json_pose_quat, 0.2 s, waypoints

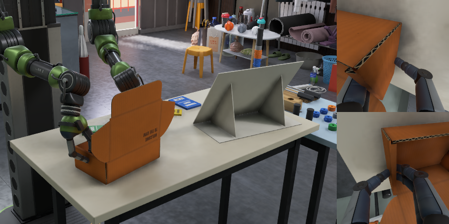R 560 -112 869, 27 30 -92, -19 95 25, 4, tips 0 -13 144, 12 8 146, -12 8 146. L 524 123 827, 40 -26 -88, -11 94 -33, 5, tips 0 11 143, 12 -11 144, -12 -12 146. Base. Camera 1690 -741 1555, -71 60 -38, 63 77 3
{"right": {"position": [0.560, -0.112, 0.869], "rotation": [0.147, -0.076, 0.976, 0.142], "gripper": 0.004, "thumb": [0.000, -0.013, 0.144], "index": [0.012, 0.008, 0.146], "middle": [-0.012, 0.008, 0.146]}, "left": {"position": [0.524, 0.123, 0.827], "rotation": [0.194, -0.089, 0.965, -0.151], "gripper": 0.005, "thumb": [0.000, 0.011, 0.143], "index": [0.012, -0.011, 0.144], "middle": [-0.012, -0.012, 0.146]}, "base": [0.000, 0.000, 0.000]}

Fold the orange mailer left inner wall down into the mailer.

{"right": {"position": [0.560, -0.111, 0.868], "rotation": [0.147, -0.075, 0.977, 0.135], "gripper": 0.000, "thumb": [0.000, 0.007, 0.134], "index": [0.012, -0.010, 0.137], "middle": [-0.012, -0.010, 0.136]}, "left": {"position": [0.524, 0.120, 0.819], "rotation": [0.189, -0.073, 0.976, -0.082], "gripper": 0.000, "thumb": [0.000, -0.007, 0.134], "index": [0.012, -0.003, 0.141], "middle": [-0.012, 0.005, 0.138]}, "base": [0.000, 0.000, 0.001]}
